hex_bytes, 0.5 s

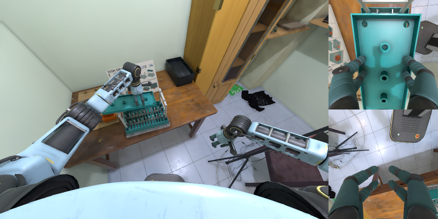R 307 628 199, 0 100 0, -100 0 -6, 22, tips 19 -19 131, 19 19 131, -19 19 131, -19 -19 131. L -166 557 468, -3 100 1, 29 2 -96, 82, tips 20 52 133, 19 -46 133, -19 -46 132, -19 52 133. Base. Camera 836, 0 82 57, 100 0 0

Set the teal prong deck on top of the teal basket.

800800800800800800CDC8008008008008008008008008008008008008047FD7EF8008008000007E869989B8009C79098009E090A8006428FC800800800
